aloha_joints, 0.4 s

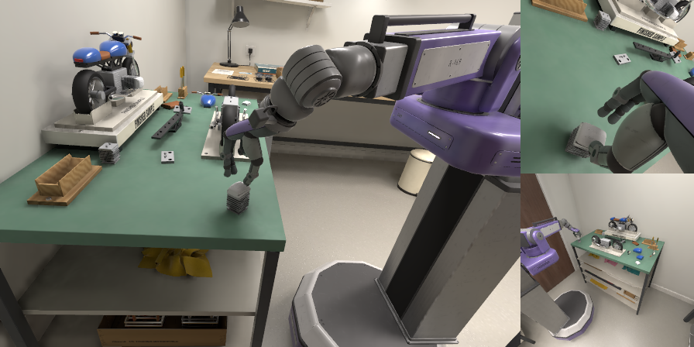R joints -30 84 40 -36 -76 84, 586 195 943, 1 2 -100, 68 -73 -1, 32, tips 15 24 121, 24 71 123, 6 71 123, -9 32 79, -18 32 70. Torso joints 703. Base. Camera 603 656 1201, -11 -87 -48, -99 7 11
[-0.528, 1.459, 0.040, -0.634, -1.329, 1.473, 0.34, 0.015, 0.024, 0.121, 0.024, 0.071, 0.123, 0.006, 0.071, 0.123, -0.009, 0.032, 0.079, -0.018, 0.032, 0.070, 0.703, 0.000, 0.000, 0.000]

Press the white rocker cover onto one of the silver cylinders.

[-0.565, 1.476, 0.066, -0.634, -1.503, 1.682, 0.32, 0.015, 0.024, 0.123, 0.024, 0.070, 0.123, 0.006, 0.070, 0.123, -0.009, 0.032, 0.077, -0.018, 0.033, 0.071, 0.703, 0.000, 0.000, 0.000]
